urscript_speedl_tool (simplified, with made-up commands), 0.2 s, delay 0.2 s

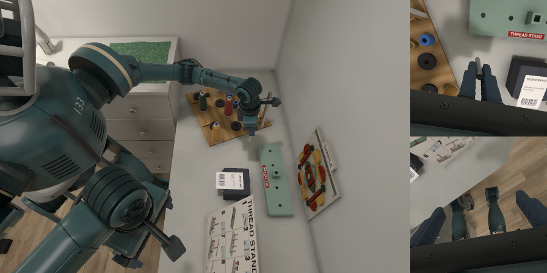R -123 484 104, 0 100 0, -41 0 -91, 110. L 152 697 506, 17 99 -2, -14 0 -99, 9. Base. Camera 858, -3 82 57, 100 4 0

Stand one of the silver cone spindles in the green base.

right: speedl(in_tool([0.000, 0.000, 0.000, 0.00, 0.00, 0.00]), a=5)
right: rq_move(0)
left: speedl(in_tool([0.127, 0.212, 0.024, -0.07, 0.01, 0.29]), a=5)
left: rq_move(240)
set_base([0.000, 0.000, 0.00])
